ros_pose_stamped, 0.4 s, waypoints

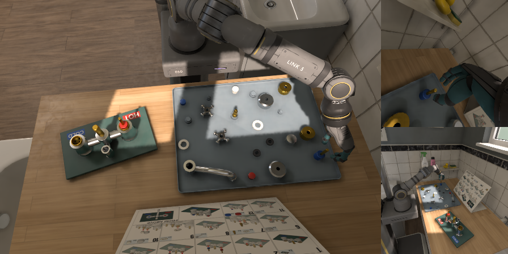R 543 380 931, 0 0 -100, 94 35 0, 31, tips 12 17 104, 20 61 105, 6 61 106. Base. Camera 747 -16 1600, -42 0 -91, 7 100 -3
pose: {position: {x: 0.5432, y: 0.3802, z: 0.9307}, orientation: {x: 0.568, y: 0.823, z: 0.000, w: 0.002}}
gripper: {position: 0.0311}
thumb: {thumb_x: 0.0121, thumb_y: 0.0175, thumb_z: 0.1044}
index: {index_x: 0.0202, index_y: 0.0612, index_z: 0.1053}
middle: {middle_x: 0.0057, middle_y: 0.0612, middle_z: 0.1056}
base: {forward: 0.0000, left: 0.0000, turn_left: 0.000}

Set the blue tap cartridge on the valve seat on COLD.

pose: {position: {x: 0.5416, y: 0.3820, z: 0.8717}, orientation: {x: 0.568, y: 0.823, z: 0.000, w: 0.002}}
gripper: {position: 0.0313}
thumb: {thumb_x: 0.0122, thumb_y: 0.0173, thumb_z: 0.1044}
index: {index_x: 0.0202, index_y: 0.0606, index_z: 0.1053}
base: {forward: 0.0001, left: 0.0000, turn_left: 0.000}
